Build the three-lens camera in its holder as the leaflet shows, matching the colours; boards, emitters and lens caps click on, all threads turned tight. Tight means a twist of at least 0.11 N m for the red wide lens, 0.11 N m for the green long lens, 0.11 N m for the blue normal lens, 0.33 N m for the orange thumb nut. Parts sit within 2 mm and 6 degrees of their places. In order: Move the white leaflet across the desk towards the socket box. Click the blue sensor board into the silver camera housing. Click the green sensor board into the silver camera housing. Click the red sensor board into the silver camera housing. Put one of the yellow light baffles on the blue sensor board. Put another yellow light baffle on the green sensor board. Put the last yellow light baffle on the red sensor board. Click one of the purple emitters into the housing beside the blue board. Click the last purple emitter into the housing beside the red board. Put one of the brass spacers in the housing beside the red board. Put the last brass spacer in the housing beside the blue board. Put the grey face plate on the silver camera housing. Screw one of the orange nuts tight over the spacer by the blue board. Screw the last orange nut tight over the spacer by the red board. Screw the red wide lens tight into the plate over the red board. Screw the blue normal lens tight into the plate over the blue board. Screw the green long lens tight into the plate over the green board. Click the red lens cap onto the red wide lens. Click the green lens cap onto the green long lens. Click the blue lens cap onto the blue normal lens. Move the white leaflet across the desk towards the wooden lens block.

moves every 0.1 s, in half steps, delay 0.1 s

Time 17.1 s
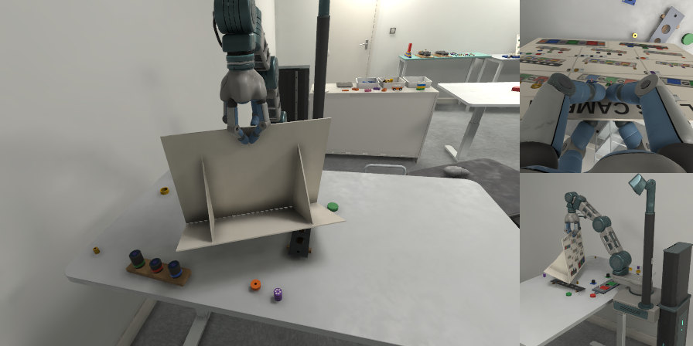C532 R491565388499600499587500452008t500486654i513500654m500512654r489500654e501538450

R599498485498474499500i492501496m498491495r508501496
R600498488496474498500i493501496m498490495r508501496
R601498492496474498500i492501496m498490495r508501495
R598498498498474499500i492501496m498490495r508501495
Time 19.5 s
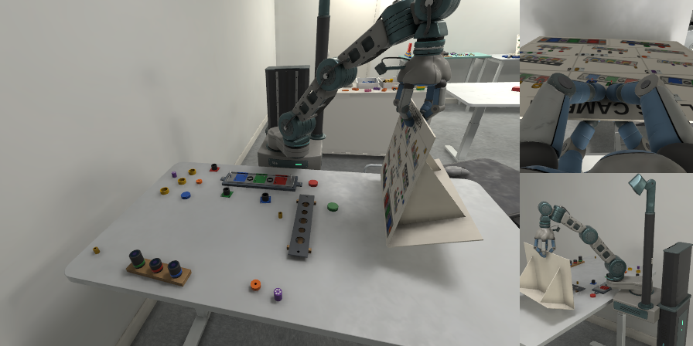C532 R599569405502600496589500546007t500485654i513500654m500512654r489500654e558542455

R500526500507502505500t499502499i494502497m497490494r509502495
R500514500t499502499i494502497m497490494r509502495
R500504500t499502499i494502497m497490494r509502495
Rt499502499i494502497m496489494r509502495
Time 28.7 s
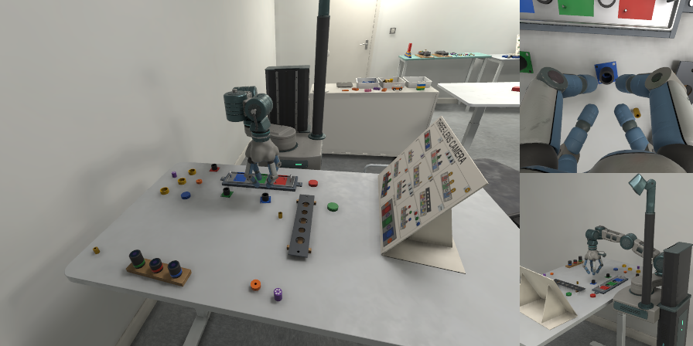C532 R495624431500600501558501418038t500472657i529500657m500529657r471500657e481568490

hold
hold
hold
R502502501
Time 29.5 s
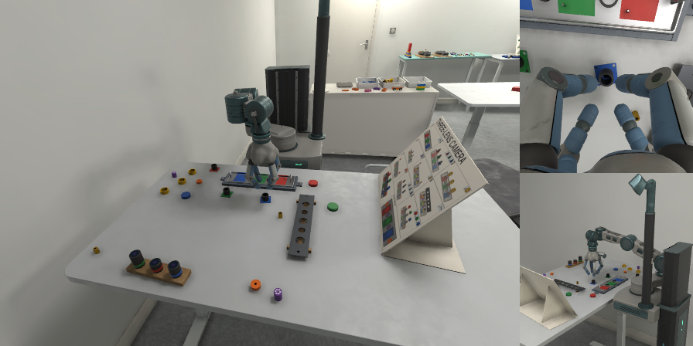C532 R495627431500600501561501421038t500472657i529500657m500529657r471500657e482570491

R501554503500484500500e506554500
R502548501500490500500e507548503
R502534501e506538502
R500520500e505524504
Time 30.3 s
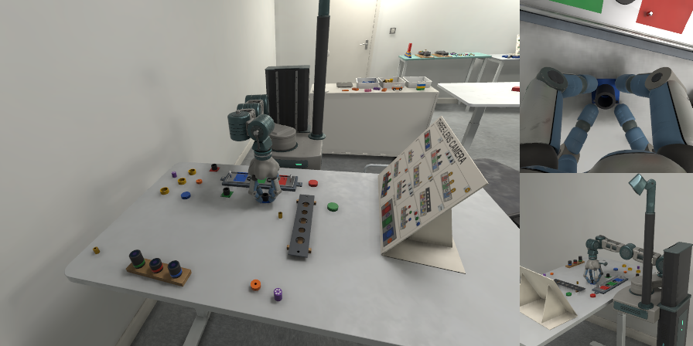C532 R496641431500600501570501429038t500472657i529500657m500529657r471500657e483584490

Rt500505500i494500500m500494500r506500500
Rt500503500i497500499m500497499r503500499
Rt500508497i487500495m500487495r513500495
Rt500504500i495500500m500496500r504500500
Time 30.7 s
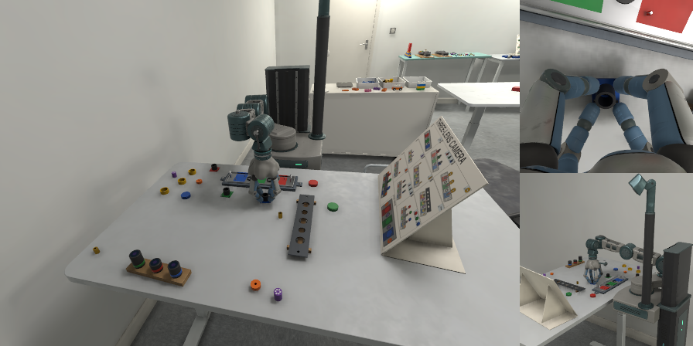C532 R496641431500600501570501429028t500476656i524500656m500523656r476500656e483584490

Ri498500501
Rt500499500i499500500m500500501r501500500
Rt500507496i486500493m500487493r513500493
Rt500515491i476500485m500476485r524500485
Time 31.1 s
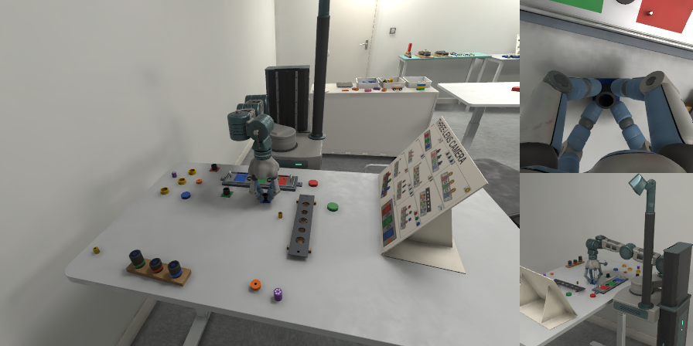C532 R496641431500600501570501429024t500478656i521500656m500521657r479500656e483584490

R500496500t500517490i474500483m500474483r527500483
R500482500t500515492i475500484m500476485r525500485
R497468503r525500485
R484460522500504500500
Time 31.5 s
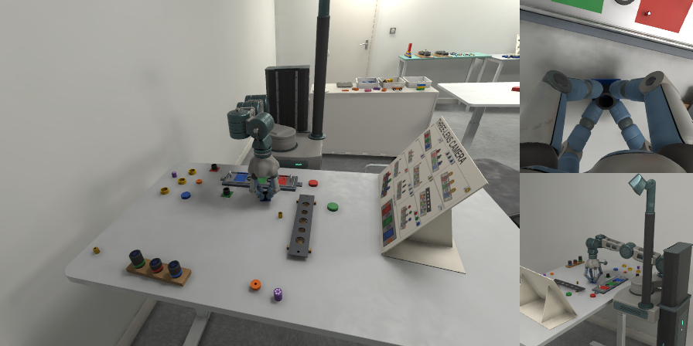C532 R496638431500600500570500429019t500480654i519500655m500518655r481500655e483583491

R470460542500508500500
R472472540500508500500
R485490520
hold
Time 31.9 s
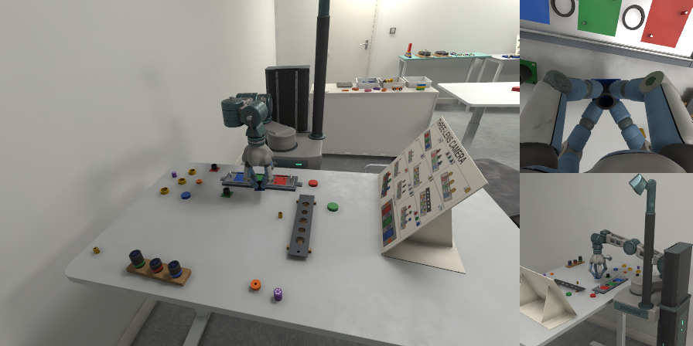C532 R491631438500600500567500425019t500480654i519500655m500518655r481500655e483576497

hold
hold
hold
R500500500
Re494498493
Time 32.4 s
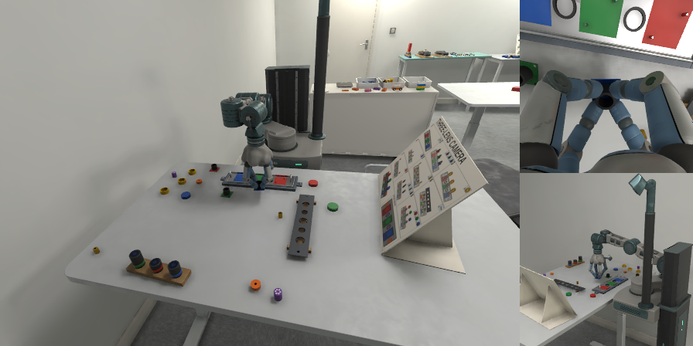C532 R490632438500600500567500425019t500480654i519500655m500518655r481500655e483575497

hold
R500500500
hold
hold
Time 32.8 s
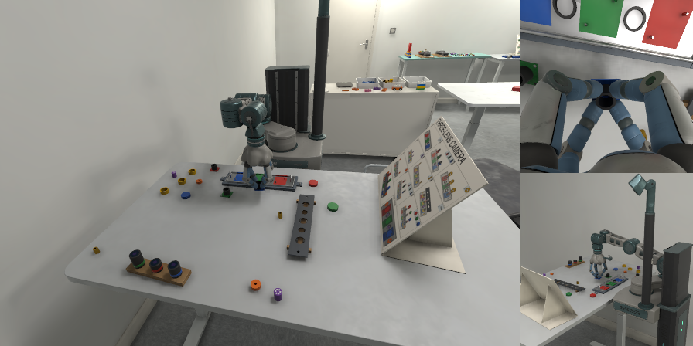C532 R490631438500600500567500425019t500480654i519500655m500518655r481500655e482575496

hold
R500512500500504500500
R500524500500508500500
R500524500500506500500
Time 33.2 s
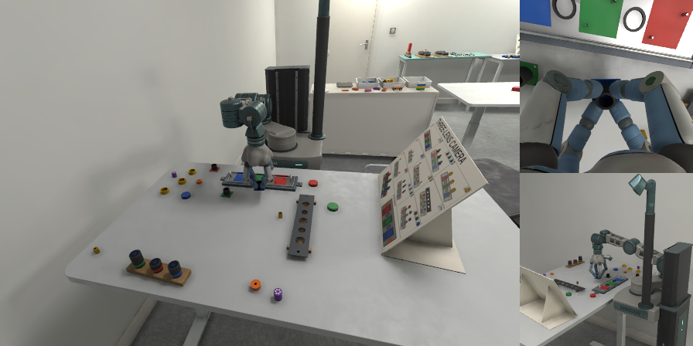C532 R490632438500600500566500425019t500480654i519500655m500518655r481500655e482576496

R500514500
R500504500500502500500
hold
hold
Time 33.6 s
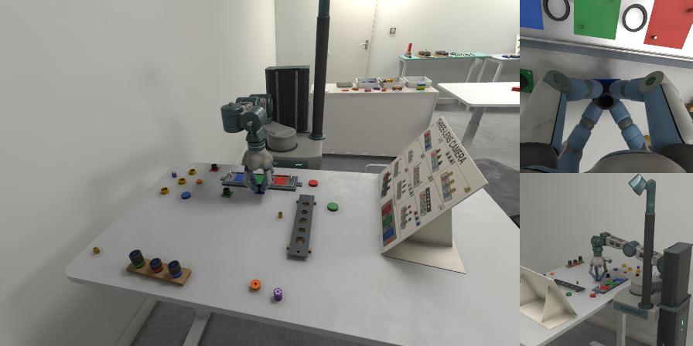C532 R490636438500600501563501423019t500480654i519500655m500518655r481500655e482579496

R500486500
R500470500
R500460500
R500460500e501460509
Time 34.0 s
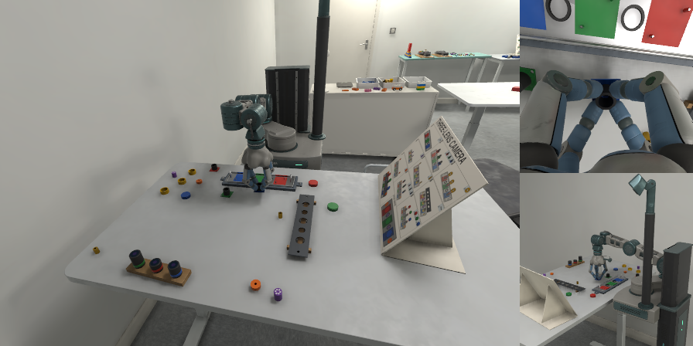C532 R490633438500600500563501422019t500480654i519500655m500518655r481500655e482576496

R500470500
R502482501
R500492500
hold
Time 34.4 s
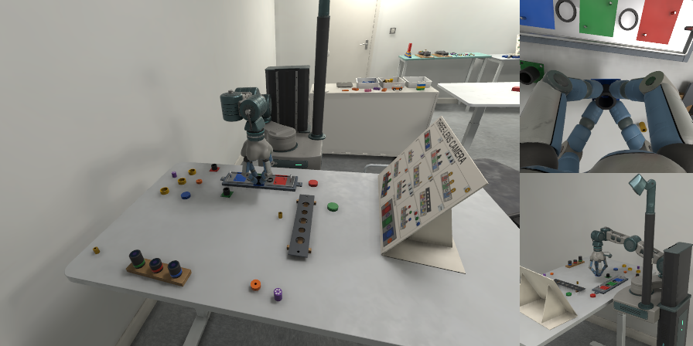C532 R491626438500600501563501422019t500480654i519500655m500518655r481500655e482570497

hold
hold
R500512500
R500526500
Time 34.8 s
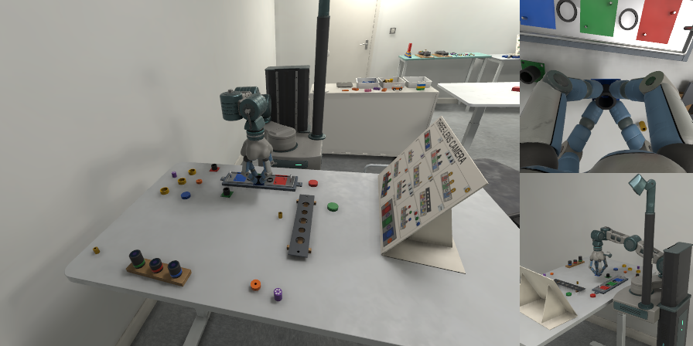C532 R490626438500600500563501422019t500480654i519500655m500518655r481500655e482570498

R500532500500502500500
R500532500
R500528500
R500520500
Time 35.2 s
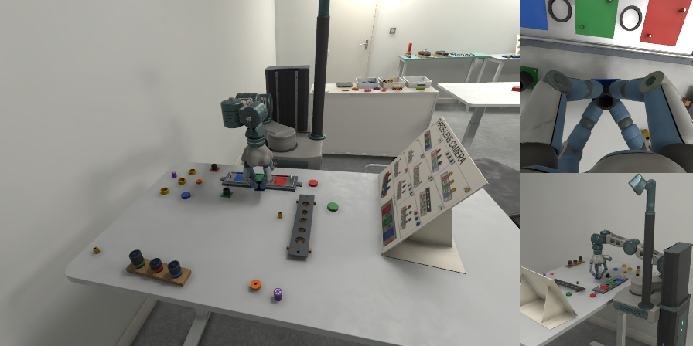C532 R491633438500600501562501422019t500480654i519500655m500518655r481500655e483576497

R500514500
R500510500
hold
hold
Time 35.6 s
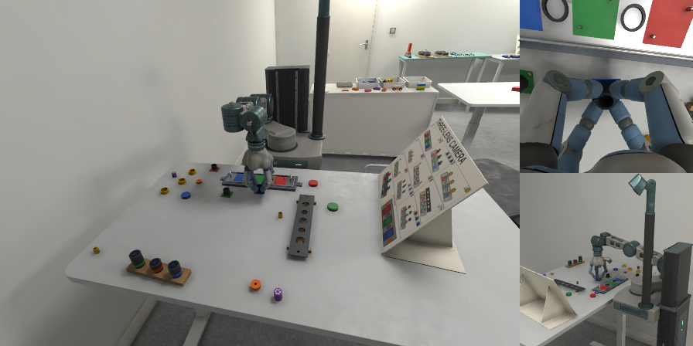C532 R490636438500600501563501422019t500480654i519500655m500518655r481500655e483579496

hold
R499496497
hold
R501496498
hold
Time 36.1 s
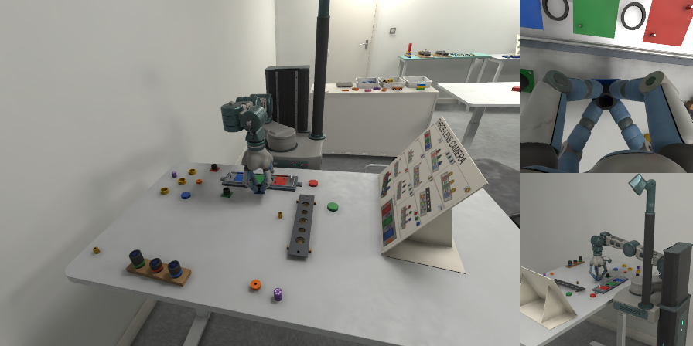C532 R490635438500600501562501422019t500480654i519500655m500518655r481500655e483579496

R504500502
R503500503
R500500504i475500484m500477486r526500484
hold
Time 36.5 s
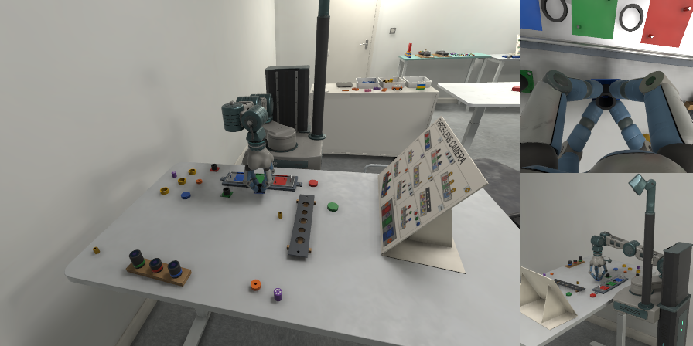C532 R491635438500600500562501422019t500480654i519500655m500518655r481500655e483579496

R497500501
hold
R496500498
hold
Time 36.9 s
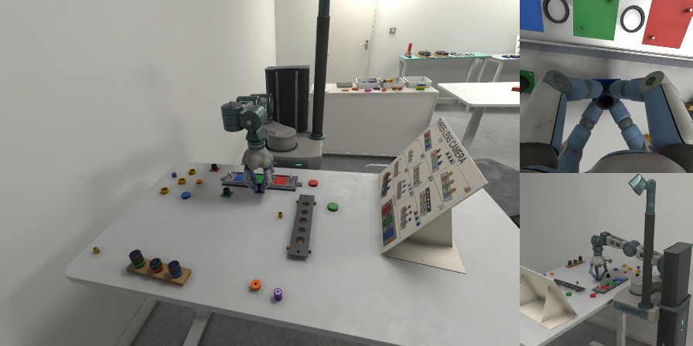C532 R490635439500600501562501422019t500480654i519500655m500518655r481500655e483579496

R497500497
R502500496
R503500499
hold
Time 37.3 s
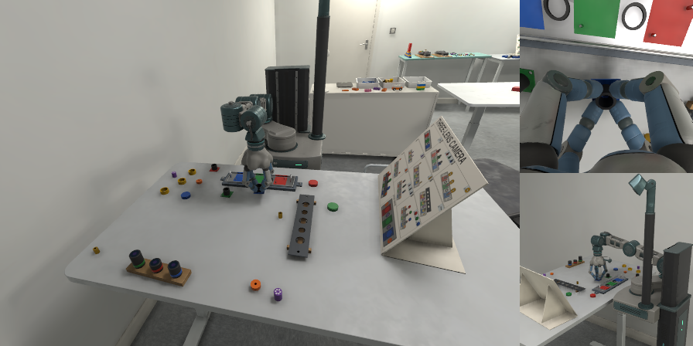C532 R490635438500600501562501422019t500480654i519500655m500518655r481500655e482579496

R501502503
R499504502
hold
hold
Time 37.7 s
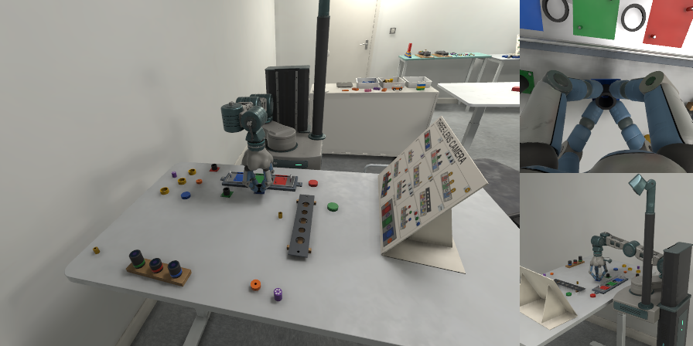C532 R490636438500600501562501422019t500480654i519500655m500518655r481500655e483579496

hold
R500486500
R500470500
R500460500
R502462501
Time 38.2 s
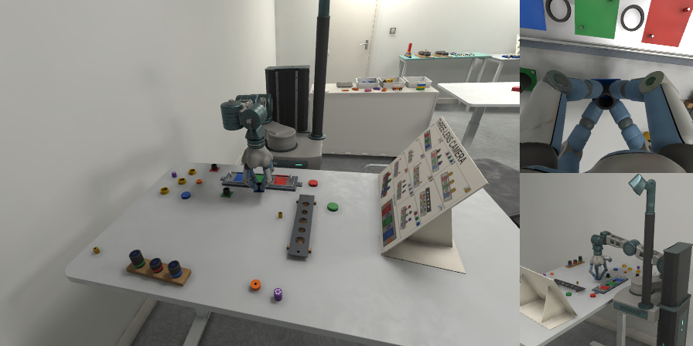C532 R490633438500600500562500422019t500480654i519500655m500518655r481500655e482576497

R502470501
R500480500
hold
hold
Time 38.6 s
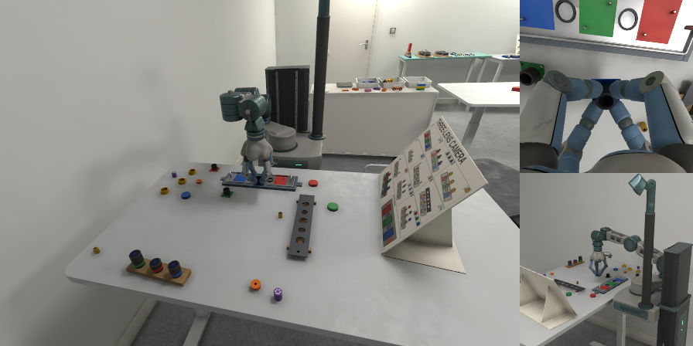C532 R491626438500600500562500422019t500480654i519500655m500518655r481500655e482570497

hold
R500512500
R500526500
R500532500500502500500
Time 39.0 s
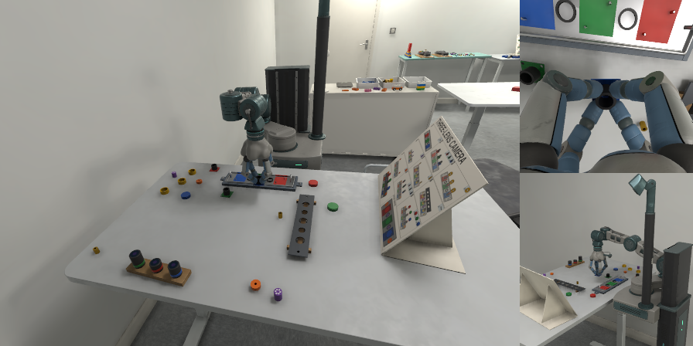C532 R490627438500600501562501422019t500480654i519500655m500518655r481500655e482570497

R500532500
R498528499
R500520500
R500514500
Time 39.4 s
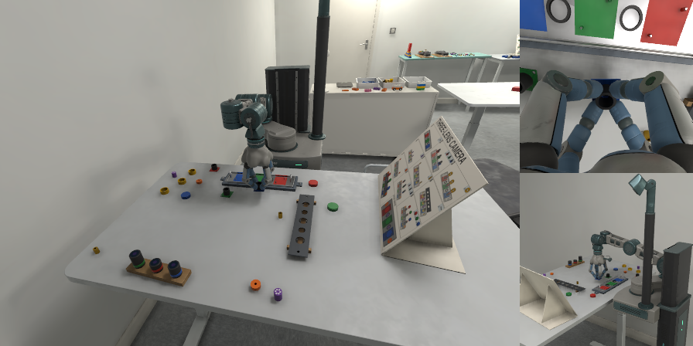C532 R490634438500600501562501421019t500480654i519500655m500518655r481500655e482577496

R500508500
R500504500
hold
hold
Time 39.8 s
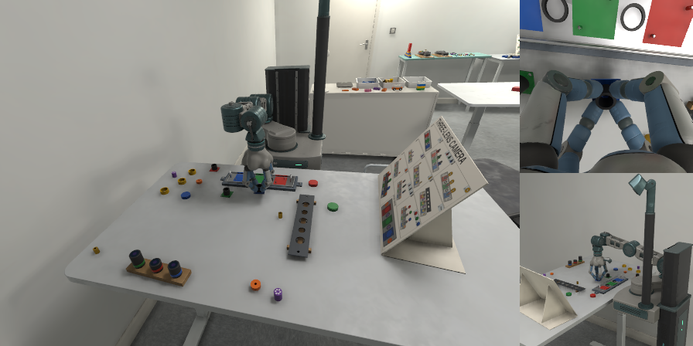C532 R490636438500600501562501421019t500480654i519500655m500518655r481500655e483579496

hold
R499498497
R498496495
R502496496
R504498500
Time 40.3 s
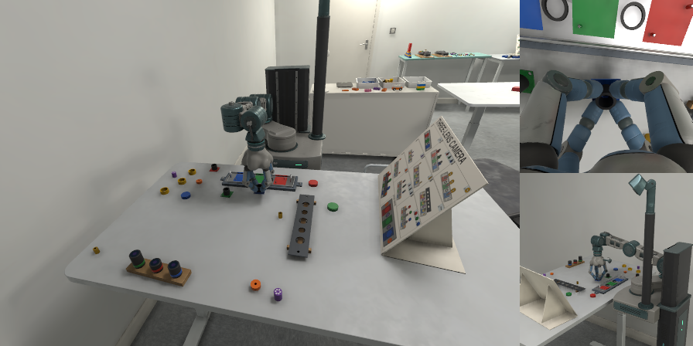C532 R490635438500600501562501421019t500480654i519500655m500518655r481500655e482579496

R506498502
R503500503
R500500504
R498500506
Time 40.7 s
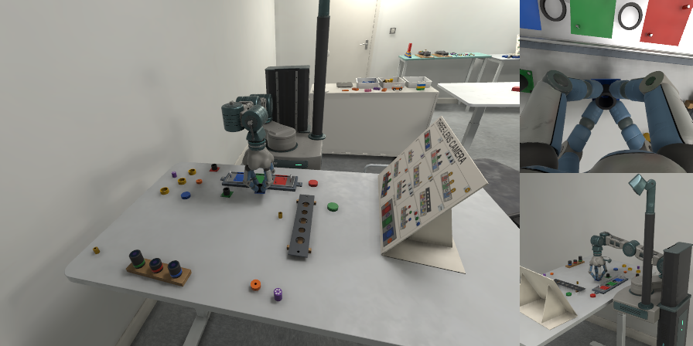C532 R491635438500600501562501421019t500480654i519500655m500518655r481500655e483579496

hold
R497500501
R496500498
R493500495
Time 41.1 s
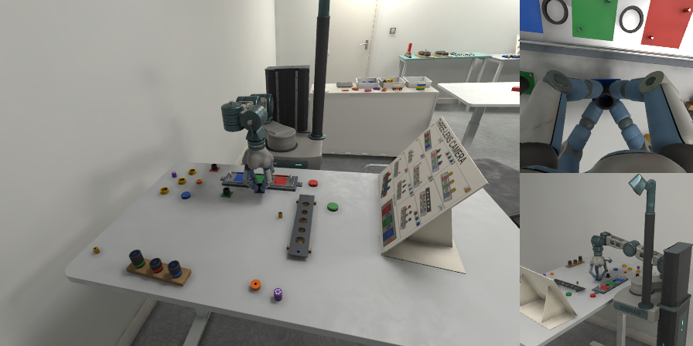C532 R490635439500600500562501421019t500480654i519500655m500518655r481500655e483579497

R496500494
R502500496
R504500500
R503502503
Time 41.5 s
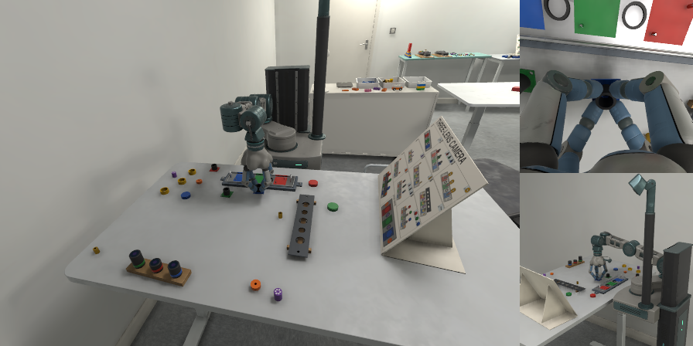C532 R490635438500600501562501421019t500480654i519500655m500518655r481500655e482579496

Rt500514493i474499483m499477486r526499483
R500502500
R500502500
R500502500
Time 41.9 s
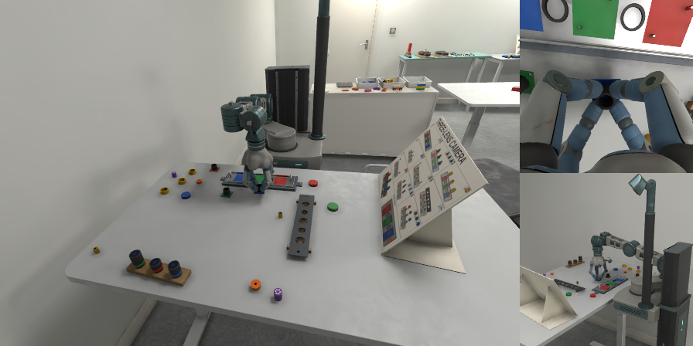C532 R490635438500600500562501421019t500480655i519500655m500518655r481500655e482579496

hold
hold
R500494500
R500486500
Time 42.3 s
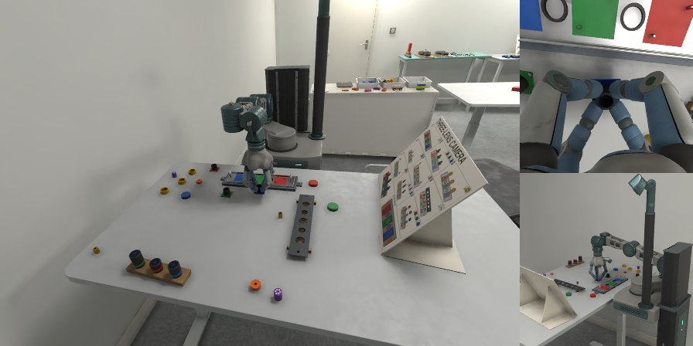C532 R490635438500600501562501421019t500480655i519500655m500518655r481500655e482579496

R500486500
R500490500
hold
hold
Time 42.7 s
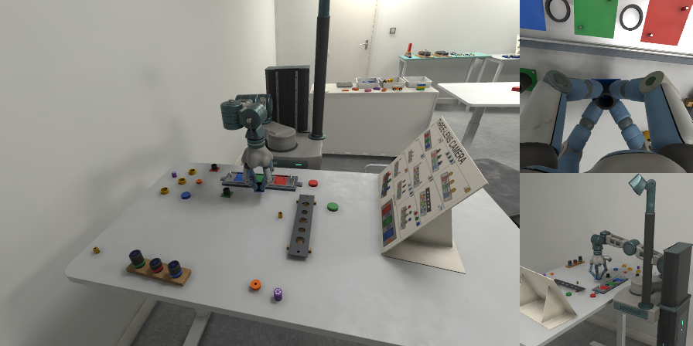C532 R490633438500600500562501421019t500480655i519500655m500518655r481500655e482577496

hold
R500506500
R499512497
R499512497i474499483m499477487r526499484
R500510500
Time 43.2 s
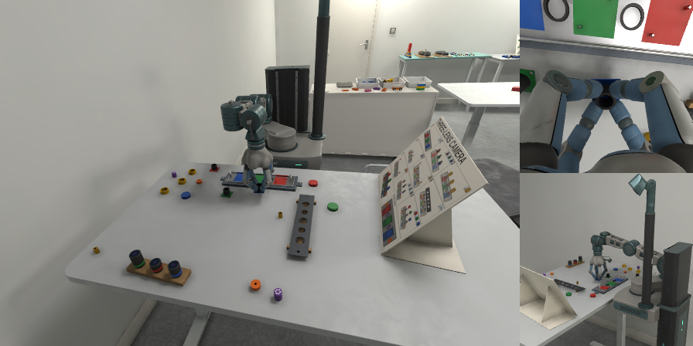C532 R490635438500600501562501421019t500480655i519500655m500518655r481500655e482578496

hold
hold
hold
R500492500
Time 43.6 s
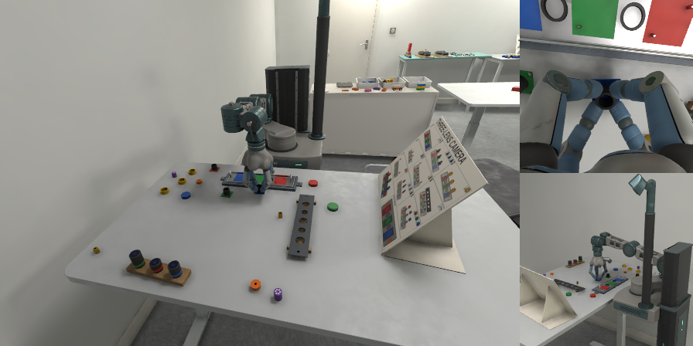C532 R490636438500600501562501421019t500480655i519500655m500518655r481500655e482579496

R500486500
R499488502
R499492502
hold
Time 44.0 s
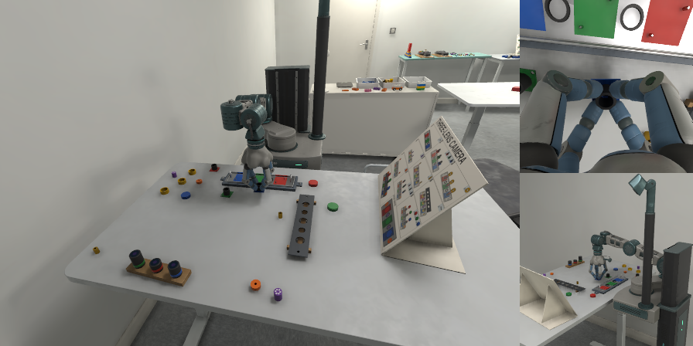C532 R490633438500600500562500421019t500480655i519500655m500518655r481500655e482577496

hold
hold
R502504501
R502510501
R502512501
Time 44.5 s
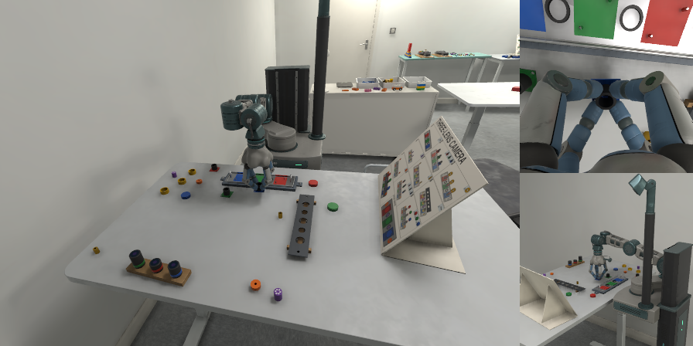C532 R491634439500600501562501421019t500480655i519500655m500518655r481500655e482577496

R500510500
hold
hold
hold
R500494500
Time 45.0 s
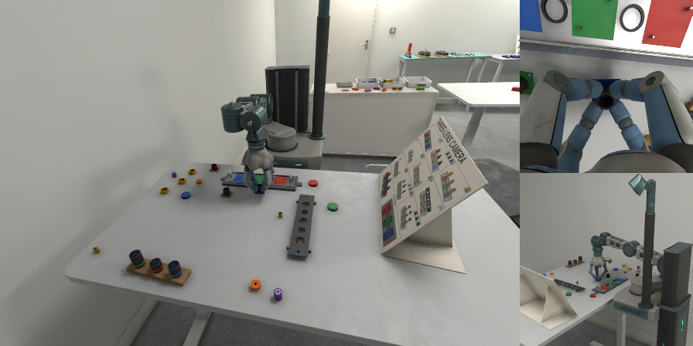C532 R491636439500600501562501421019t500480655i519500655m500518655r481500655e483579496

R500488500
R498488499
R498490499
hold
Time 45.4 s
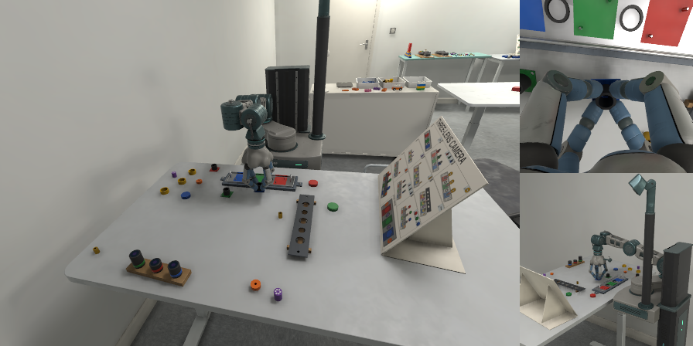C532 R490634438500600501562501421019t500480655i519500655m500518655r481500655e482577496

hold
hold
R501506498
R503512499
R503512499
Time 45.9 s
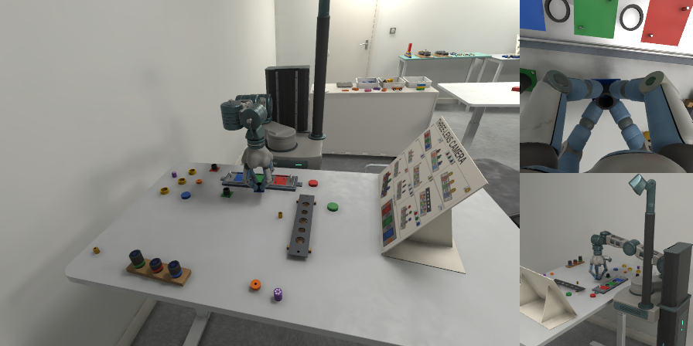C532 R490634438500600501562501421019t500480655i519500655m500518655r481500655e482577496

R500508500
R500504500
R500502500
hold
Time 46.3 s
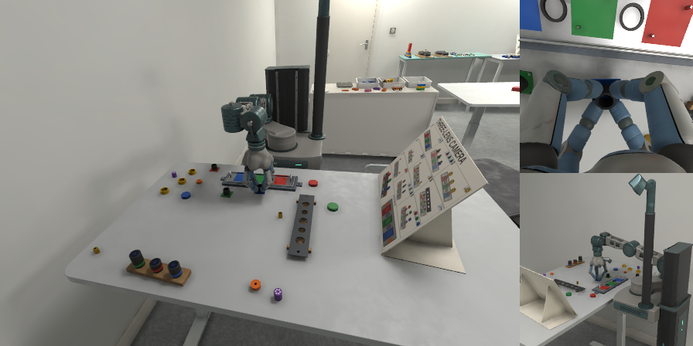C532 R491636438500600501562501421019t500480655i519500655m500518655r481500655e483579496

hold
R498494499
R497488501
R499486502
R500490500
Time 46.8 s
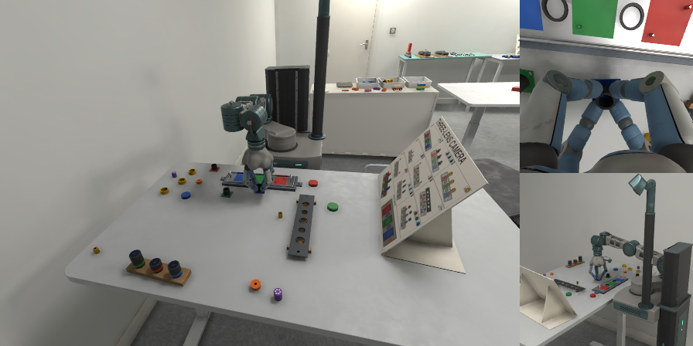C532 R490635438500600501562501421019t500480655i519500655m500518655r481500655e482578496

R500496500
hold
hold
hold
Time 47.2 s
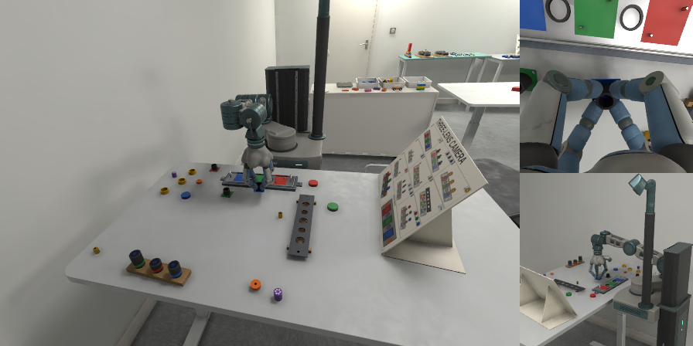C532 R490633438500600501562501421019t500480655i519500655m500518655r481500655e482577496

R500506500
R497510501
R497512501
R500510500
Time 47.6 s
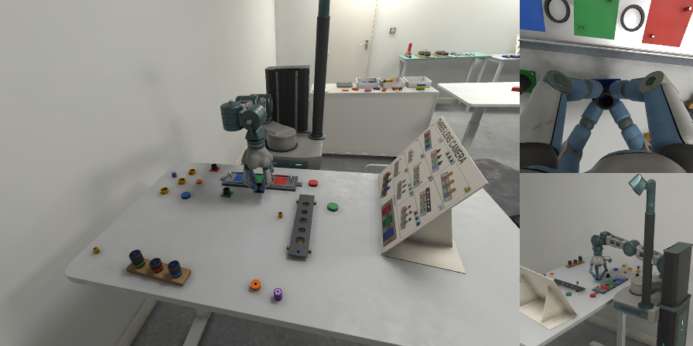C532 R490635439500600501562501421019t500480655i519500655m500518655r481500655e482579496

hold
hold
hold
R500492500
R501486498t500513494i473499483m499477487r526499484
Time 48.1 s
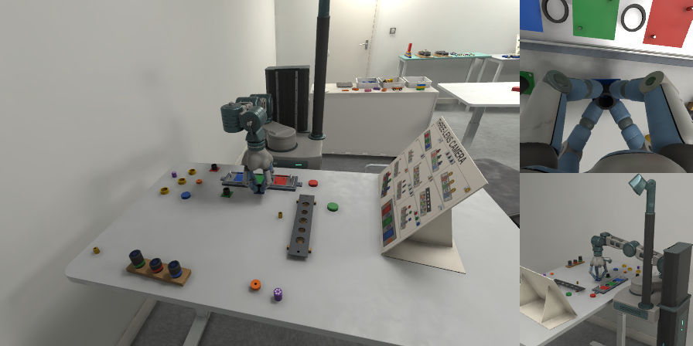C532 R490636439500600501562501421019t500480655i519500655m500518655r481500655e482579496

R501488498i473499483m499477487r526499484
R500492500i473499482m499477486r526499483
Ri473499482m499477486r526499483
Ri474499482m499477486r526499483
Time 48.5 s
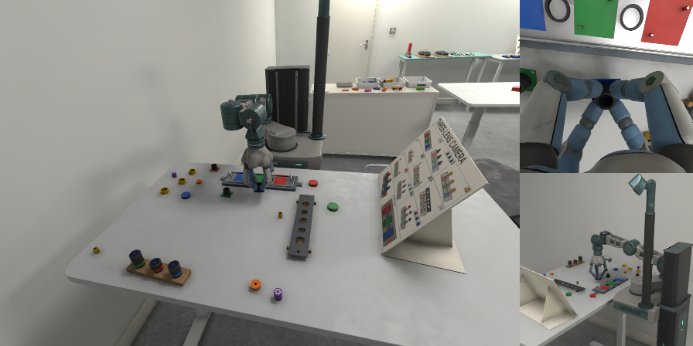C532 R490633438500600501562501421019t500480655i519500655m500518655r481500655e482577496

Ri474499482m499477486r526499483
Ri474499482m499478486r526499483
Ri474499483m499478487r526499484
R501504498t500514493i474499483m499478487r526499484
